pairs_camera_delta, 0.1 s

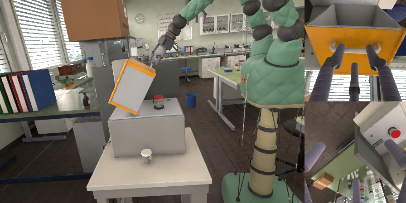R 270 -477 1087, 9 95 31, -18 32 -93, 102. L 15 -229 1004, -54 80 27, 41 53 -74, 42. Camera 646, -9 -95 -31

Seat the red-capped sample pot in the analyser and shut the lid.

R: position x=-1 y=+0 z=+0 | L: position x=-15 y=+22 z=+7 rotation rx=+0.0 ry=-0.2 rz=-0.2 grip=-40
